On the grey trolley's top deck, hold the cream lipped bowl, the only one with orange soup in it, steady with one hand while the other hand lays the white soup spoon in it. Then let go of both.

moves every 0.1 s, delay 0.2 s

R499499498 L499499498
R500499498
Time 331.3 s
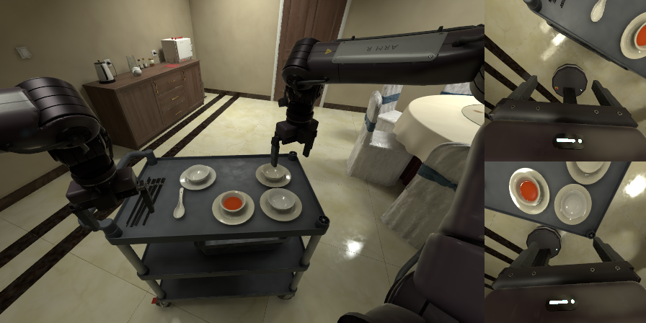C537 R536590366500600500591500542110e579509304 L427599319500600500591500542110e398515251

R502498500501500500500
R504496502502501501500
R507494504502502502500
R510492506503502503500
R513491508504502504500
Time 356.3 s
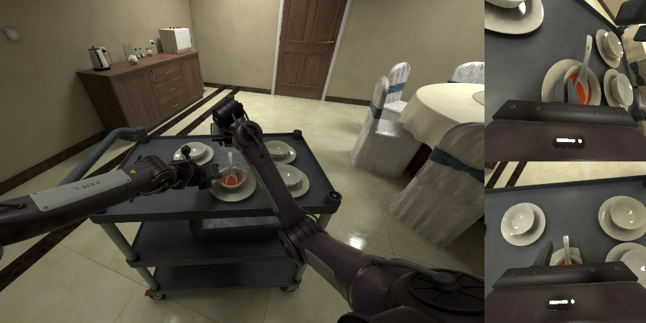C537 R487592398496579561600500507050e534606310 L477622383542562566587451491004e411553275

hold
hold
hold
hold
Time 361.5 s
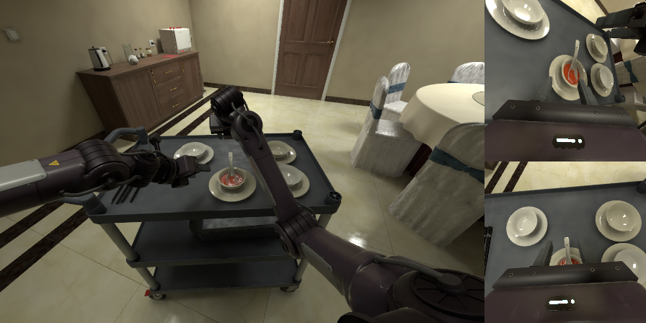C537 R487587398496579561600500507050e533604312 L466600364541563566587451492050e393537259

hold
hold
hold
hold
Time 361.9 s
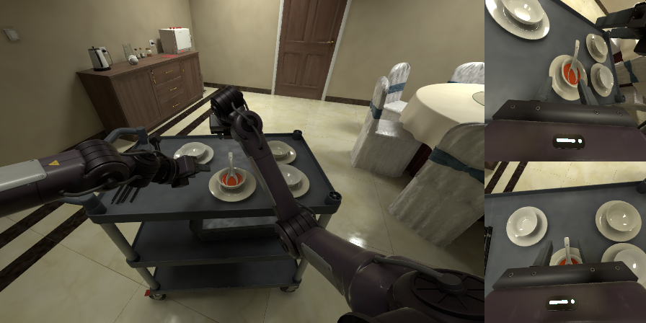C537 R487587398496579561600500507050e533604312 L466600364541563566587451492050e393537259

hold
hold
hold
hold
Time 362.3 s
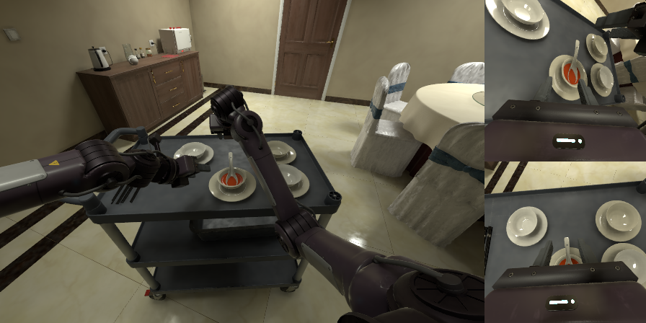C537 R487587398496579561600500507050e533604312 L466600364541563566587451492050e393537259

hold
hold
hold
hold
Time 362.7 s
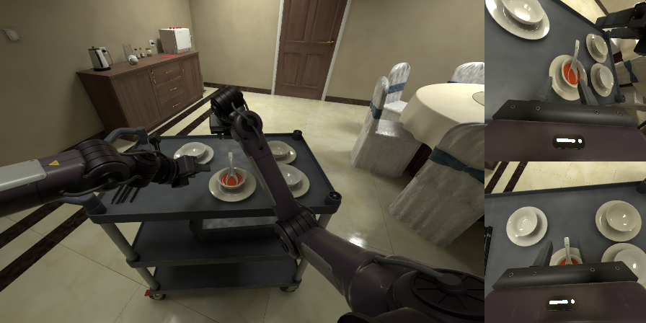C537 R487587398496579561600500507050e533604312 L466600364541563566587451492050e393537259

hold
hold
hold
hold
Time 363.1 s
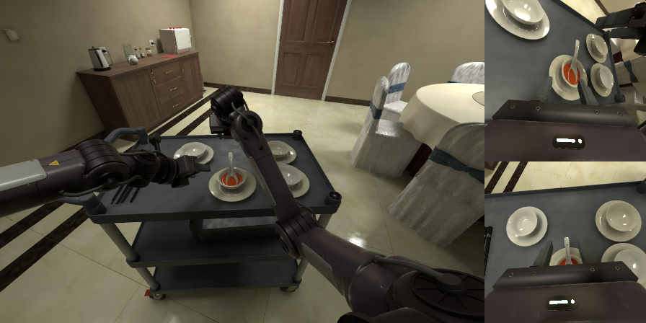C537 R487587398496579561600500507050e533604312 L466600364541563566587451492050e393537259

done
